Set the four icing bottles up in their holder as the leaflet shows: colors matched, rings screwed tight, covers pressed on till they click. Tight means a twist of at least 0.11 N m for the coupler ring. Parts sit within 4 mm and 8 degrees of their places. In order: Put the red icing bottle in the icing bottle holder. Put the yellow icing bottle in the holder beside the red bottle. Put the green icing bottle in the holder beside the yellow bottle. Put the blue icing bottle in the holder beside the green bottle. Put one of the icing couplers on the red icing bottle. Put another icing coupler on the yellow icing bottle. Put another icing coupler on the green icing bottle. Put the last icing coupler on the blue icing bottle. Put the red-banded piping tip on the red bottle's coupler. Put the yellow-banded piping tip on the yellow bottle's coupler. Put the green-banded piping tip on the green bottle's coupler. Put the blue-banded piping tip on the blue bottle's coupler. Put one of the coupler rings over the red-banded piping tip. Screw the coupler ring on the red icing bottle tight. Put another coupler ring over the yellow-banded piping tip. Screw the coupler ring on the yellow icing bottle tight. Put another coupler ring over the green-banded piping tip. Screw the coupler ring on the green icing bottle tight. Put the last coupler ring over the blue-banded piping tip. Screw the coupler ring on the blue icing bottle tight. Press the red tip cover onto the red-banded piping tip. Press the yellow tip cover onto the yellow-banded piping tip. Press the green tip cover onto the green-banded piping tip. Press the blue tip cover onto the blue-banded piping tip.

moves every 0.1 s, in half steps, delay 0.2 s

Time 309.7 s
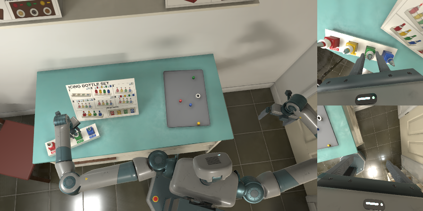C568 R674832362500600500596500472128e725792300 L383883359500600500568500573042e407813277

L556432518500494500503e498484511
L594460533500484500500e496494518
L625484544500476500500
L647502551500468500500
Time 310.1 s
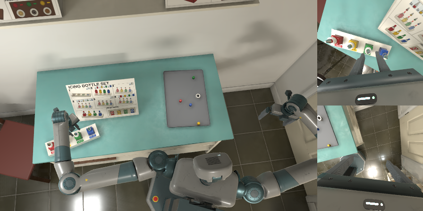C568 R674832362500600500596500472128e725791300 L387871360500600500568500574045e407811278

L656512553500464500500
L660516555500460497500e488504568
L660518555500460497500e489508586
L660520555500458497500e489516600
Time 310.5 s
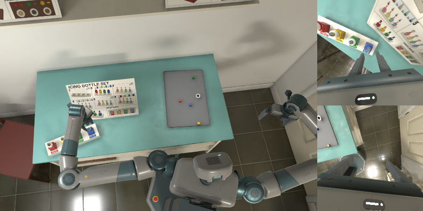C568 R674832362500600500596500472128e725791300 L409870368499600500554501584045e406810284

L660520555500458497500
L659518557500458497500
L660518555500460497500
L660520555502460499500
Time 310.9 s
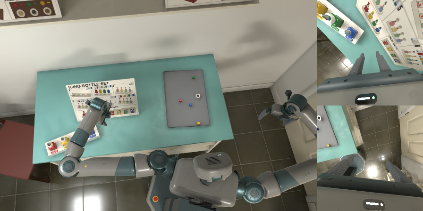C568 R674832362500600500596500472128e725791300 L436873378499600500533501595045e404811300

L660520555502460499500
L660520555502460499500
L658518555500460497500
L659518554500460497500
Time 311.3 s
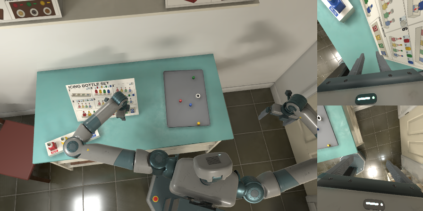C568 R674832362500600500596500472128e725791300 L463877388499600500509500600045e406815325

L658518555502458499500e585538669
L658518555502458499500e601534664
L658518555502458499500e611530654
L659518554502460499500e618530642
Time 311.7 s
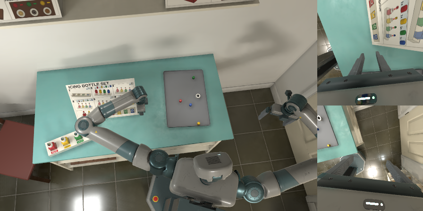C568 R674832362500600500596500472128e725791300 L489880397499600499485501599045e417821354

L658518555502460499500
L658518555502460499500
L658518555502460499500
L658520555502460499500
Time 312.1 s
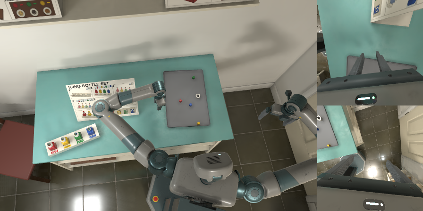C568 R674832362500600500596500472128e725791300 L519884408499600499459500591045e443828385

L656520553502460499500
L656520556502458499500
L655518555502460499500e651514560
L653518556504462499500e654506550
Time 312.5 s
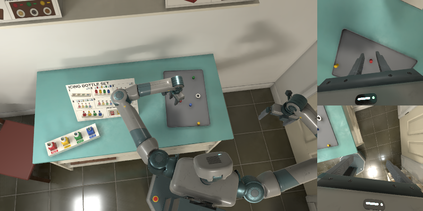C568 R674832362500600500596500472128e725791300 L543887417499600499441500581045e462831397

L649518554504468499500
L633522548503476498500
L610522541503484498500
L574526530
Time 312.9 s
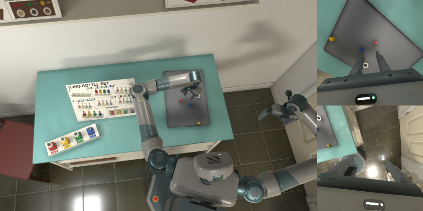C568 R674832362500600500596500472128e725791300 L570891426499600499425500566045e488833406

L543526518
L517518510
L505508504
hold
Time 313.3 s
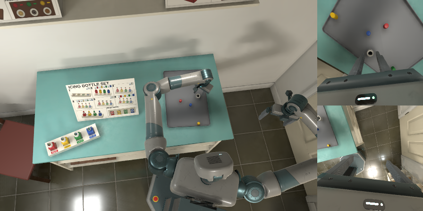C568 R674832362500600500596500472128e725791300 L585895432499600500420500560045e504834408

hold
hold
hold
hold
L494498499
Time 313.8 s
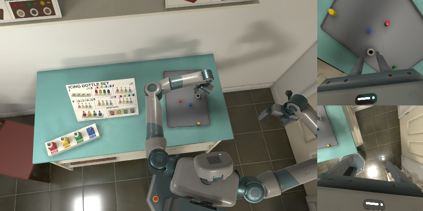C568 R674832362500600500596500472128e725791300 L586896433500600500420500560045e505835408

L493500500
hold
hold
hold
L496512498
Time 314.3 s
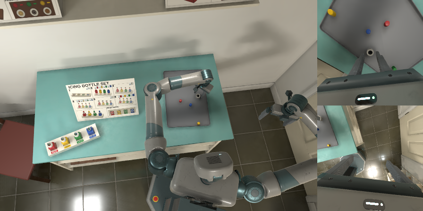C568 R674832362500600500596500472128e725791300 L586897433500600500420500560045e504835408

L496528498
L495544496
L496550498
L499542498
L499530498
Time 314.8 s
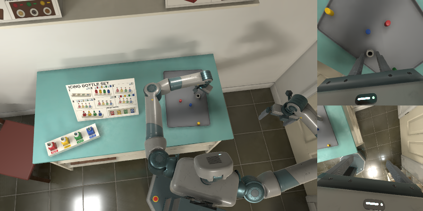C568 R674832362500600500596500472128e725791300 L586901433500600500420500560045e504837408

L499516498
hold
hold
L497498500500500500481
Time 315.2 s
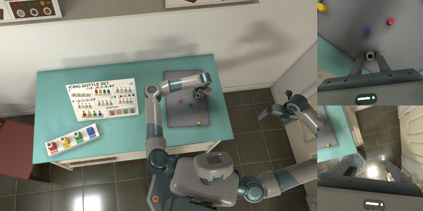C568 R674832362500600500596500472128e725791300 L586907433500600500420500560045e504841407

hold
hold
hold
L499494498
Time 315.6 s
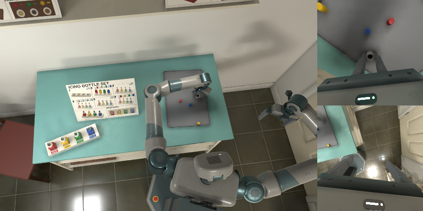C568 R674832362500600500596500472128e725791300 L585907433500600500420500560031e504841407

L498480497500500500493
L495464496500500500504
L474444489500496500500
L447436479500490500500
L413440467499478498500
